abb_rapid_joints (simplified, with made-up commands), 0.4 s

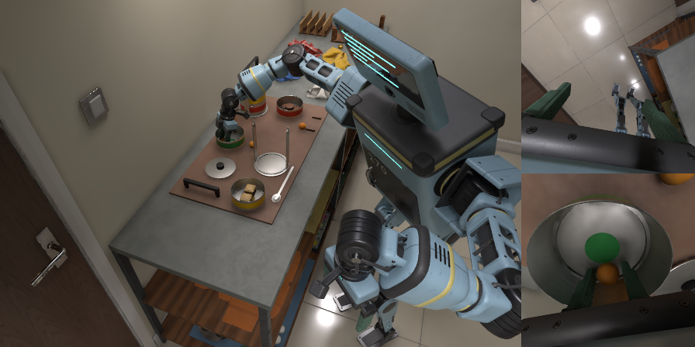R joints -40 100 31 76 -72 48 -18, 439 -652 31, 24 2 -97, -8 100 0, 40. L joints 128 52 -77 89 100 -115 40, 498 340 358, 0 0 -100, 0 -100 0, 110. Torso joints 446. Base. Camera 779 627 1077, -27 -67 -69, -92 40 -4
T_ROB_R: MoveAbsJ [-39.7,99.7,31.0,75.6,-71.7,48.2,-17.8], v10, fine, tool0;
T_ROB_R: g_MoveTo 39.7;
T_ROB_L: MoveAbsJ [127.8,52.0,-77.3,88.8,100.3,-115.0,40.3], v10, fine, tool0;
T_ROB_L: g_MoveTo 110.0;
Set_torso [446.1];
Set_base [0.0,0.0,0.0];

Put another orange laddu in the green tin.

T_ROB_R: MoveAbsJ [-30.6,94.6,31.4,79.3,-79.1,56.6,-15.1], v100, fine, tool0;
